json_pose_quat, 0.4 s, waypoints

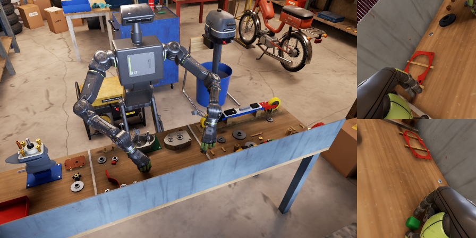R 581 -131 18, 0 0 -100, 74 68 0, 17, tips 15 24 124, 15 69 125, 6 44 74, -10 40 66, -21 39 59. L 601 216 80, 0 -1 -100, -83 55 -1, 40, tips 15 -19 125, 24 -74 126, 7 -74 126, -10 -40 66, -21 -38 59. Base. Camera 1459 -266 1089, -72 27 -64, 34 94 1
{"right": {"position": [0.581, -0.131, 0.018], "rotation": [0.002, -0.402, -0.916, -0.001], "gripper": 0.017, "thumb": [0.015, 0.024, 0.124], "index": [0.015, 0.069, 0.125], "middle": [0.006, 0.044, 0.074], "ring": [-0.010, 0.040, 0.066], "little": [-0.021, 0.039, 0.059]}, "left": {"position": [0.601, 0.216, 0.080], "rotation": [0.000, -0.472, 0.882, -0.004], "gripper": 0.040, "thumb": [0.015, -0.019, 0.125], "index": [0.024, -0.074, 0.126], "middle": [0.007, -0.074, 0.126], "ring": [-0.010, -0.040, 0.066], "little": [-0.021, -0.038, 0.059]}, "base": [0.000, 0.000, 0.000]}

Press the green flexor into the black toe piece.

{"right": {"gripper": 0.010, "thumb": [0.015, 0.029, 0.124], "index": [0.015, 0.064, 0.125], "middle": [0.006, 0.043, 0.075]}, "left": {"position": [0.602, 0.216, 0.080], "gripper": 0.026, "thumb": [0.015, -0.026, 0.124], "index": [0.024, -0.066, 0.126], "middle": [0.007, -0.067, 0.126], "ring": [-0.010, -0.041, 0.065], "little": [-0.021, -0.039, 0.059]}}
